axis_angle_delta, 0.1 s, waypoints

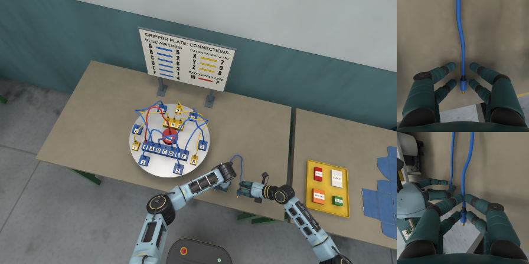R 497 -70 843, 9 65 -75, -5 -75 -66, 0, tips 18 -6 131, 19 10 131, -19 13 131, -19 -10 130. L 508 38 794, 0 0 -100, -34 -94 0, 23, tips 18 19 131, 19 -20 131, -19 -20 131, -19 20 131. Base. Camera 235 162 1939, 42 3 -91, 23 -97 7

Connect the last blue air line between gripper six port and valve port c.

right position: 0.2 0.0 -0.1; rotation: -0.74 0.01 0.68 0.4; thumb: 0.0 2.4 -1.4; index: 0.0 -3.5 -2.3; middle: 0.0 -3.4 -2.1; ring: 0.0 3.2 -2.0
left position: 0.0 0.0 -0.6; rotation: 0.33 0.59 -0.74 0.6; gripper: 1.9; thumb: 0.0 -0.4 0.1; index: 0.0 0.4 0.1; middle: 0.0 0.4 0.1; ring: 0.0 -0.4 0.1
base: 0.0 0.0 0.0
